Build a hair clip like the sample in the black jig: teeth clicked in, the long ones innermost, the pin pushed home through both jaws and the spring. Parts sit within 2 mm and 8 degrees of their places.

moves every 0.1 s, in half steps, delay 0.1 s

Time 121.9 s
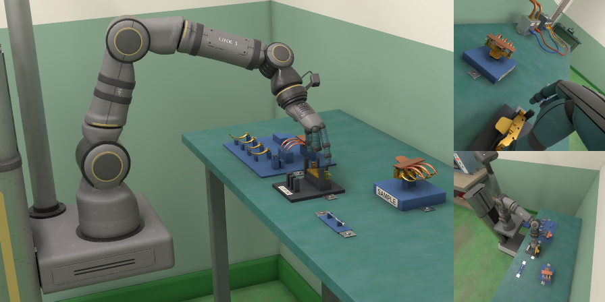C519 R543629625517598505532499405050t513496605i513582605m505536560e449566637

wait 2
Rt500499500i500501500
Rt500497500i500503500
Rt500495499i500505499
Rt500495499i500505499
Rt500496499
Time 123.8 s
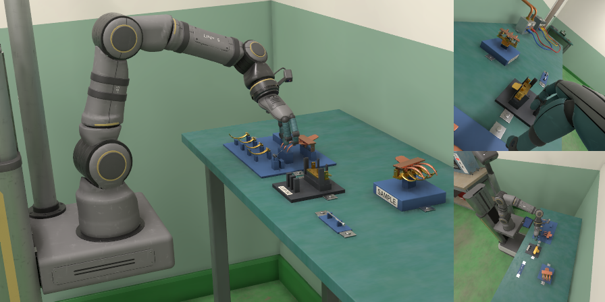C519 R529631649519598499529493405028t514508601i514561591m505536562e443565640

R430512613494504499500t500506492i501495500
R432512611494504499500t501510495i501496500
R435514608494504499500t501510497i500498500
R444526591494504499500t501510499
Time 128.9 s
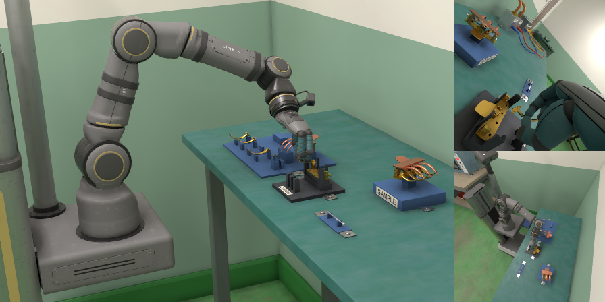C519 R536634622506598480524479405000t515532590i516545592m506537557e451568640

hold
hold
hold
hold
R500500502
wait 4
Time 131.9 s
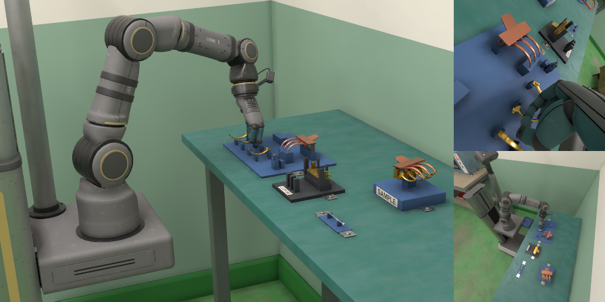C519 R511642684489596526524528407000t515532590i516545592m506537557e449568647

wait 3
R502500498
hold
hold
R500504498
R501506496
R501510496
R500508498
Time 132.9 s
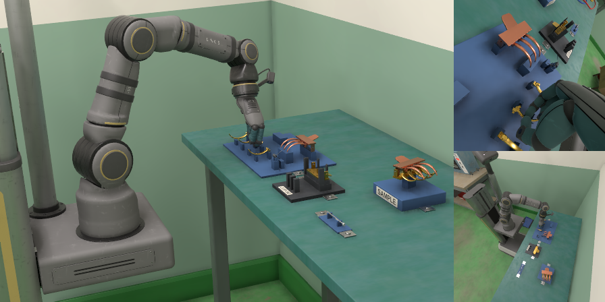C519 R511643684489596526524528407000t515532590i516545592m506537557e449568647

R500508498
R500508500
R502508498
R502506500
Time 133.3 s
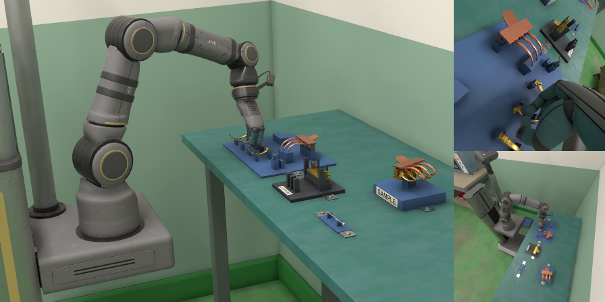C519 R511644684489596526524528407000t515532590i516545592m506537557e449568647

R502506498
R500506500
R500506500
R500506500
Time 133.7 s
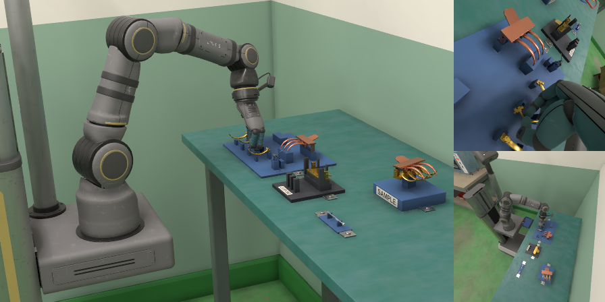C519 R511645684489596526524528407000t515532590i516545592m506537557e450568648

hold
R500506498
hold
R502504498
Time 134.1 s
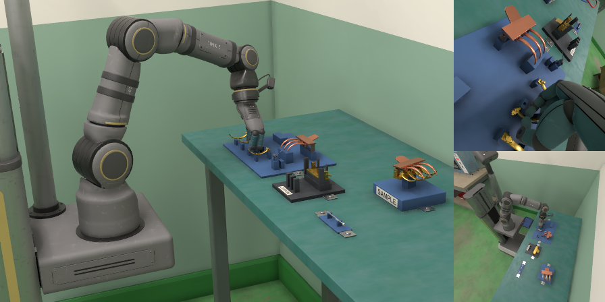C519 R511646684489596526524528407000t515532590i516545592m506537557e450569648

hold
hold
hold
R500492500
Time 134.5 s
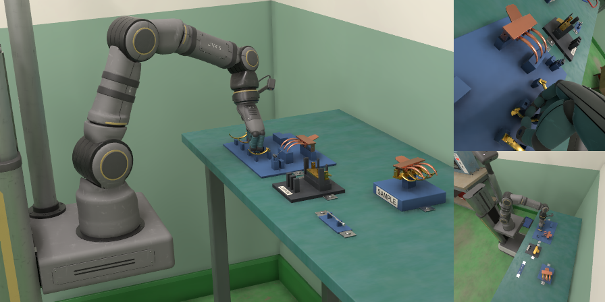C519 R511646684489596526524528407000t515532590i516545592m506537557e450569648

R500484500
R500476498
R501476496500500498500
R501480494492502490500
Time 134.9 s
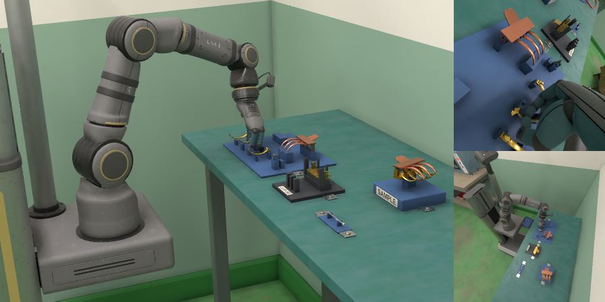C519 R511644684489596526524528407000t515532590i516545592m506537557e450568648

R501488494481506480500
R499494494475510473500
R499496494471510468500
R500496492471510468500
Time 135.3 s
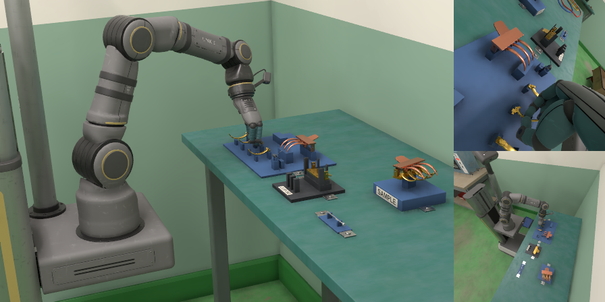C519 R511642682500599517523517404000t515532590i516545592m506537557e448568648

R500496490471510468500
R500498490471510468500
R500500492471512468500
R499504496469510468500e514514525
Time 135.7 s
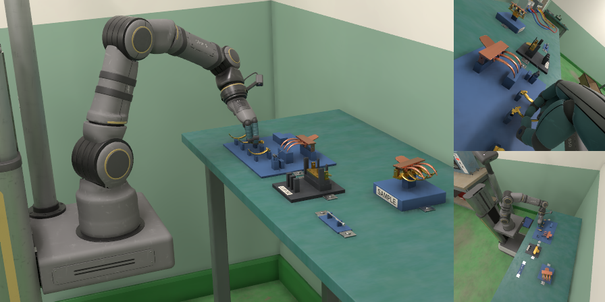C519 R512642680518598500518496402000t515532590i516545592m506537557e447569651

R498506498469512468500
R498508500471510468500
R498506502473510471500
R498504502480506478500
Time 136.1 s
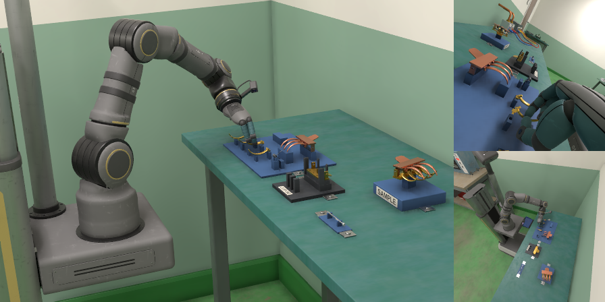C519 R512642680534592481510477403000t515532590i516545592m506537557e450571655

hold
hold
hold
hold
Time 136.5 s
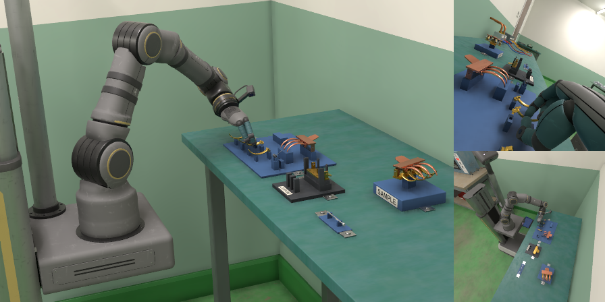C519 R512643680541588474506469405000t515532590i516545592m506537557e451573659

R503502496496494501500
R503504496489488502500
R501506496486482501500
R501506496484480501500
R500504498487484502500
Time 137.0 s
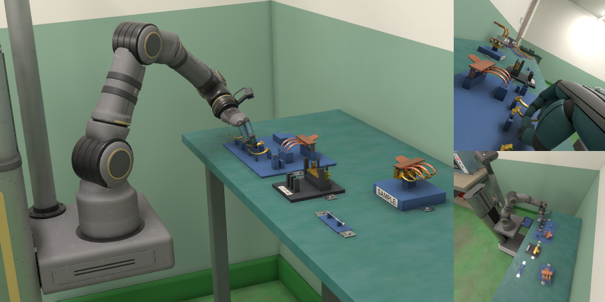C519 R512643679541587472511465407000t515532590i516545592m506537557e451573659

R500504498492490500500
hold
hold
hold
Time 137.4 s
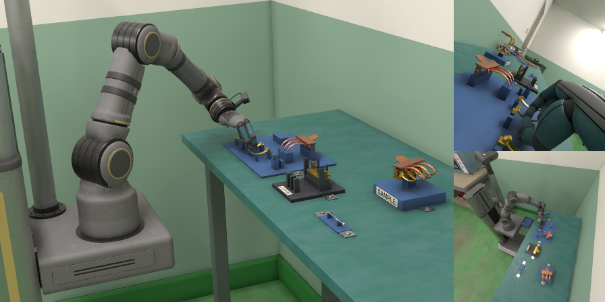C519 R512644679543585470518460410000t515532590i516545592m506537557e450573659

hold
R502500498
R502502498
hold
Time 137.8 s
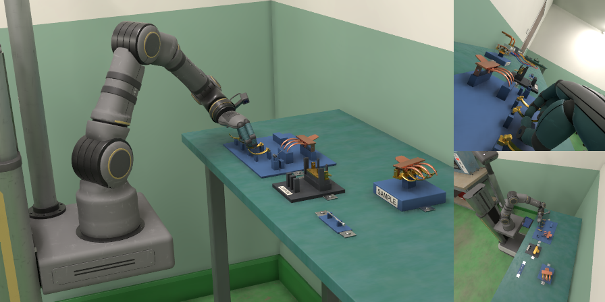C519 R512644679543585470518460410000t515532590i516545592m506537557e450573659

R500502500
hold
hold
hold
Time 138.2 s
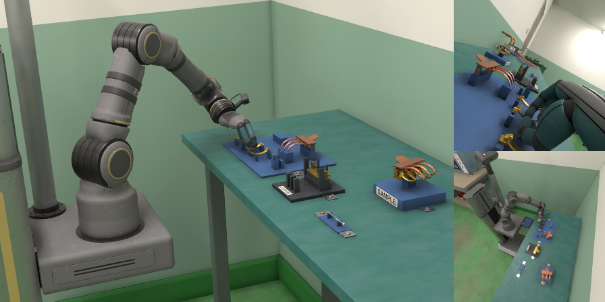C519 R512644679543585470518460410000t515532590i516545592m506537557e450573660

R500500500
hold
R500502500
hold
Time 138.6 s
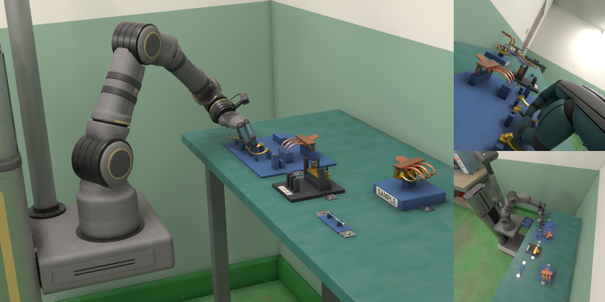C519 R512644679543585470518460410000t515532590i516546592m506537557e450573660

R500504500
hold
hold
hold
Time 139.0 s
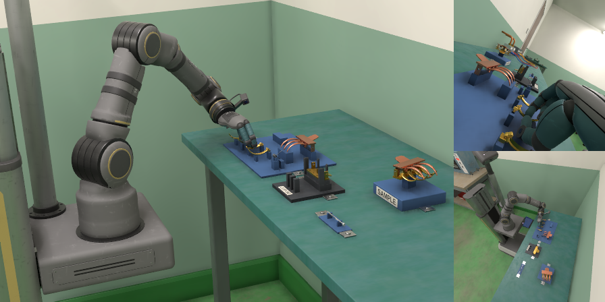C519 R512644679543585470518460410000t515533590i516546592m506537557e450573660

R502502500
R502500500
hold
R502502500
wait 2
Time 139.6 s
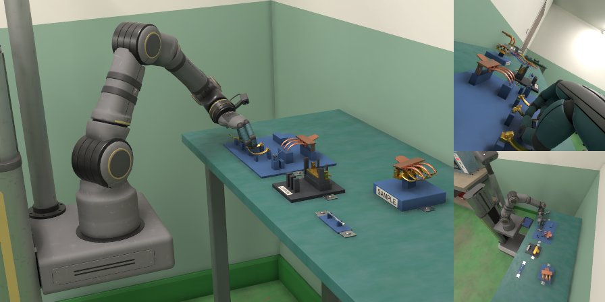C519 R512644679543585470518460410000t515533590i516546592m506537557e451573660

hold
R502500498t500501500i500499500
Rt500499500i500501500
R503498496t500498500i500502500
Rt500497500i500503500
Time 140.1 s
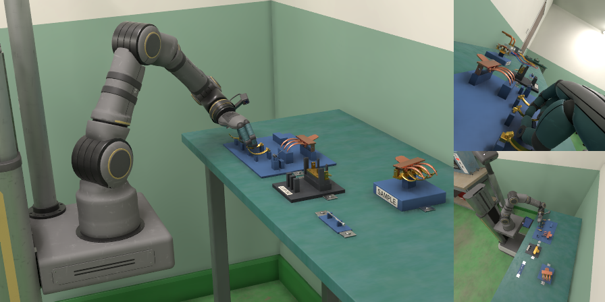C519 R512644680543585470518460410000t515532590i516546592m506537557e451573660

R503496496t500497500i499504500
R502494498504500503500t500497500i499504500m500500502
R502492498507498507500t500497501m500500504
R503488496515498519500
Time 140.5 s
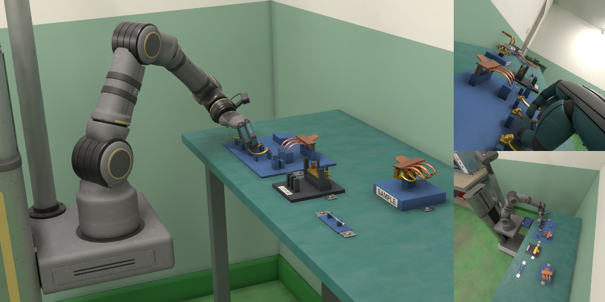C519 R512644679543586471518461410002t515529590i515551592m506536558e450573660

R503488496521496528500
R505490497528496534500m500500502
R504492501528494534500
R504496501522496524500
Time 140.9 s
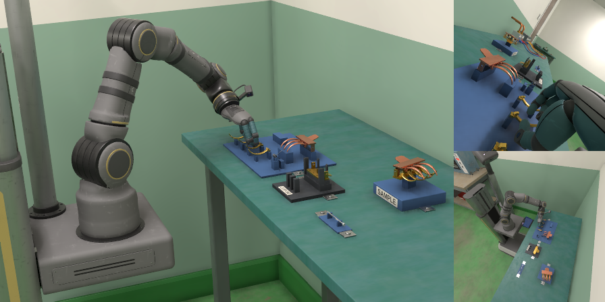C519 R512643679530594483525475406004t515527591i515552592m506536562e449571655

hold
R500500500
hold
hold
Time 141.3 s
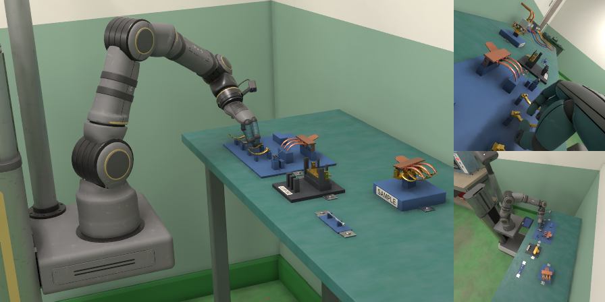C519 R512642680522597490528484405004t515527591i515552592m506536562e448569652

hold
R500508498500490502500
R501516496498480502500
R501520496
R503516496500488500500
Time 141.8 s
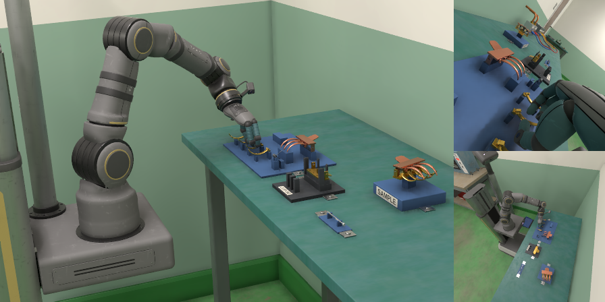C519 R512644680522597491535484408004t515527591i515552592m506536562e447569651

hold
hold
R500500498
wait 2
Rt500505500i501495500
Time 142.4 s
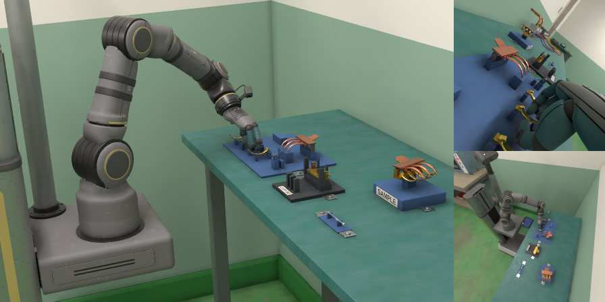C519 R512646679523597492537484408004t515527591i515552592m506536562e447569651

hold
R500500500i501495500
Rt500503500i501495500
Rt500499499i500498499
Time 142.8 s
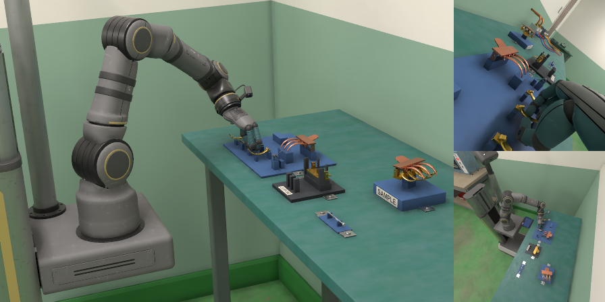C519 R512646679523597492537484408000t515531591i516547592m506536562e447569651

Rt500501498i500498498m500500498
R502498500m500500497
R502492500t500503499i500497499
R502480498500502502500m500500497
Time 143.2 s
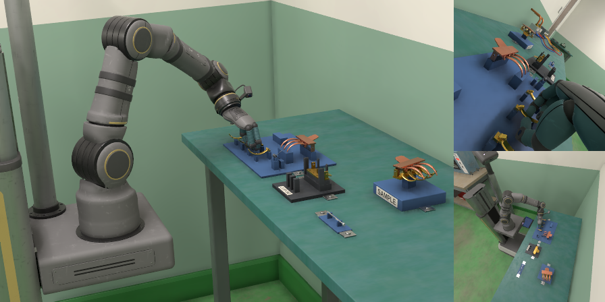C519 R512645680523597492537484408000t515531590i516546591m506536560e447569651

R500464498497504504500
R507450487497506506500
R516442466495506505500
R530450436495506505500
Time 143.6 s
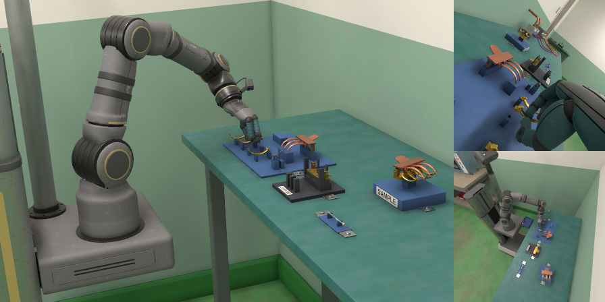C519 R512640679521597490535484408000t515531590i516546592m506536558e446568650

R542468408495508507500
R550486387497508507500
R553496378497508507500
R554498374495506505500
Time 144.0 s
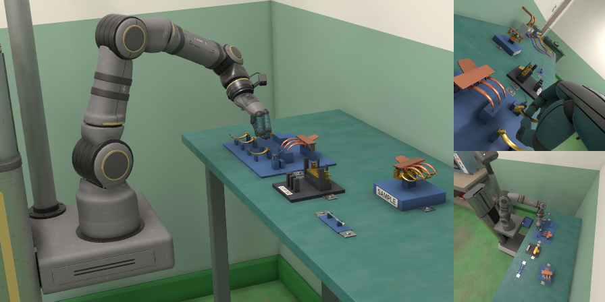C519 R518635664516598487532483407000t515531590i516546592m506536558e445567645

R556498374495506505500
R554500376495506505500
R556500376495508505500
R550500383495508505500
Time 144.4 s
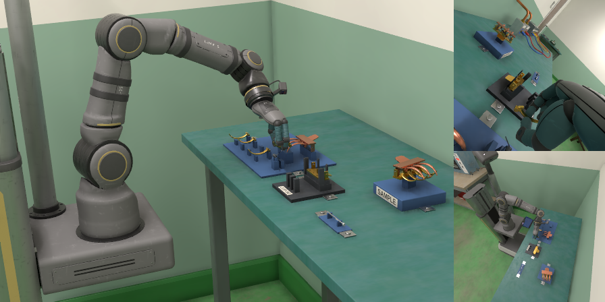C519 R527634643512598484529482406000t515531590i516546592m506536558e445566641

R546498395495508507500
R539498414495506507500
R531498435497506506500
R521500455497506504500
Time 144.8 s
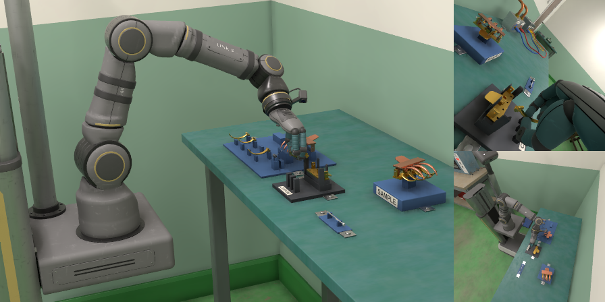C519 R534634626507598481526480405000t515531590i516546592m506536558e449567640

hold
hold
hold
hold
hold
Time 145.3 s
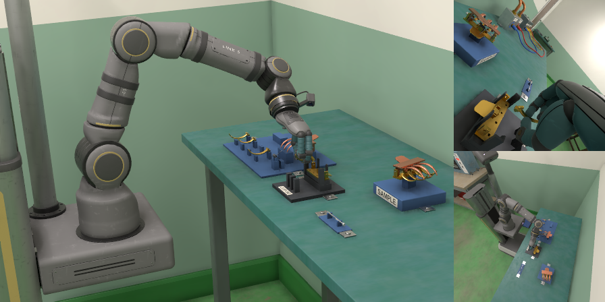C519 R535634622506598481524480405000t515531590i516546592m506536558e451568640

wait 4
R506508491500500498500
R510518481499500496500
R514526470500500492500
R516528468500498492500
R513528474
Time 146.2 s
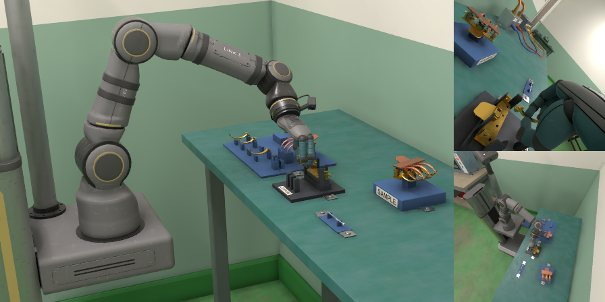C519 R536637620508598480523479405000t515531590i516546592m506536558e452568640

R509526483501500496500
R504518491
R501512496
R500508498
